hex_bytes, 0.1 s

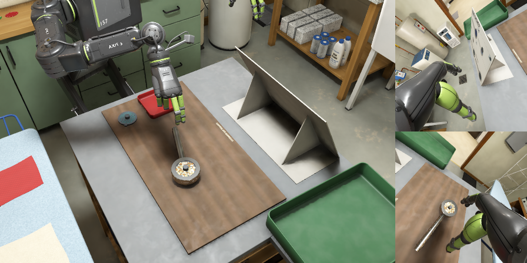R -77 789 830, -1 100 0, 37 0 -93, 96, tips 15 -12 123, 24 105 124, 6 106 125, -10 40 66, -22 39 60. L 160 677 1205, 0 100 0, -72 0 69, 96, tips 15 12 123, 24 -105 124, 6 -106 125, -10 -40 66, -22 -39 59. Base. Camera 1001, 0 73 68, 100 0 0

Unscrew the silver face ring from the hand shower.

7F58D28A6802801891000800800800800800800800800800800800800800800800800800800800800800000800800800800800800800800800800800800800800800800800800
